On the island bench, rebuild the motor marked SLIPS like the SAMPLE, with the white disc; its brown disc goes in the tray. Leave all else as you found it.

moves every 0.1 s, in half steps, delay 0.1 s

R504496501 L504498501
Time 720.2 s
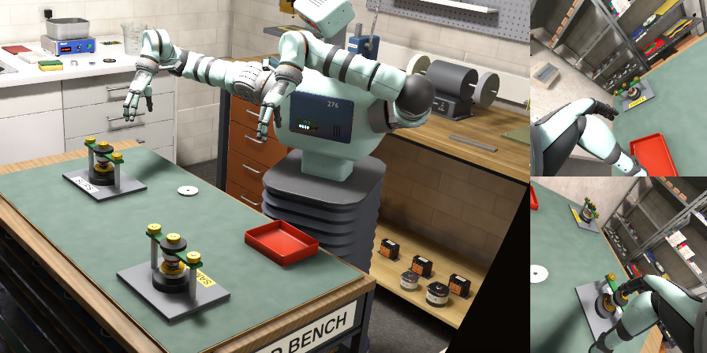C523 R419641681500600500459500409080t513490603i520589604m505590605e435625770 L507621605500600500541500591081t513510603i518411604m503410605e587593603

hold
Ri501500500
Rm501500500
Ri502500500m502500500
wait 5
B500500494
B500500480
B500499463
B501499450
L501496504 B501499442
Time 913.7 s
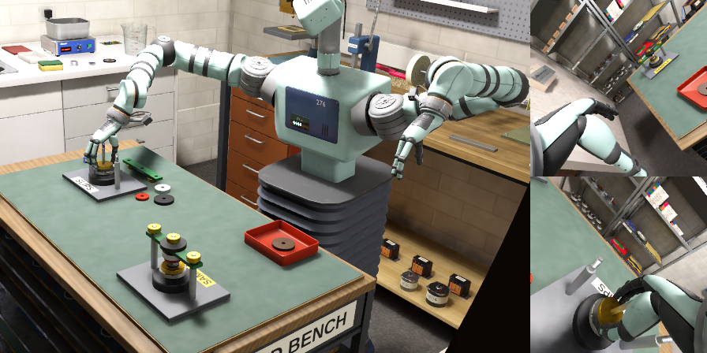C523 R398672660499600499426499432040t513512605i520565605m505565605e425613749 L579620562500600500564500577081t513510603i518411604m503410605e648591627

Rt500499500i500501500m500501500
Rt500499500i500501500m500501500
Rt500498500i500502500m500502500
R500498500t500498500i500502500m500502500
Rt500494500i500506500m500506500
Rt500494500i500507500m500507500
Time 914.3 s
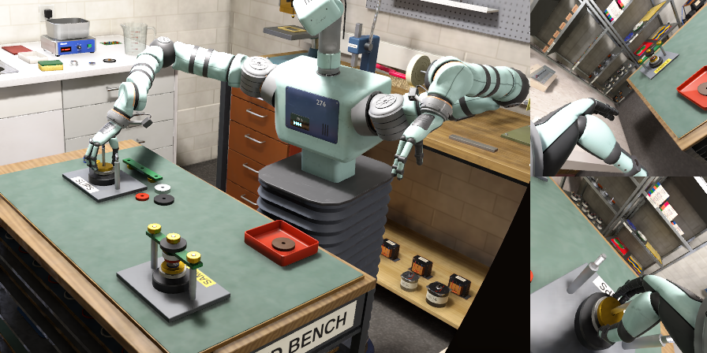C523 R398673659499600499426499432045t513509605i520567606m505567605e425613748 L579620562500600500564500577081t513510603i518411604m503410605e648591627

hold
Rt500498500
hold
R501498502
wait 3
R501484502
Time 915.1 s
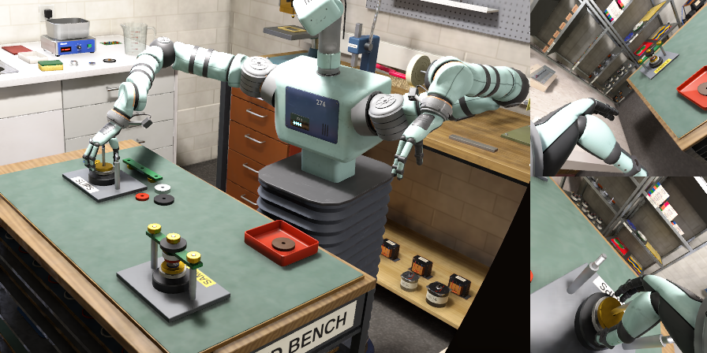C523 R398673659499600499426499432058t513504605i520574606m505574605e425613748 L579620562500600500564500577081t513510603i518411604m503410605e648591627

R501468502
R501456502
R502448501
R502446501
R501444502t500501500i500498500m500497500
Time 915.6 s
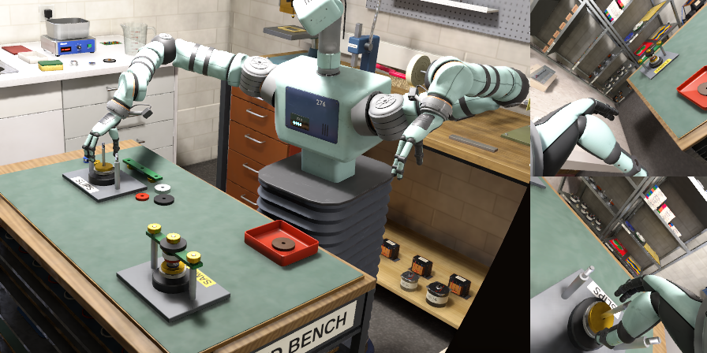C523 R398665660499600499426499432058t513504605i520574606m505574605e425610749 L579620562500600500564500577081t513510603i518411604m503410605e648591627

R499444502t500506500i500492500m500495500
R499446504t500510500i500491500m500495500
R493452517i500496500m500495500
R484460533t500503500i500497500m500495500
R470476558t500503500i500498500m500496500
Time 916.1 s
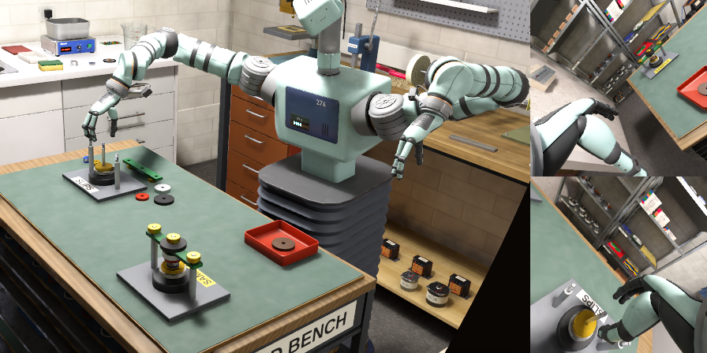C523 R397651661499600499426499432044t513511605i520567606m505569605e427606751 L579621562500600500564500577081t513510603i518411604m503410605e648591627

R459490580t500502499i500497499m500499499
R452496590t500500499i500499500m500499500
R450502596t500501500i500499500m500498500
R451516594i500501500m500499500
R456534585
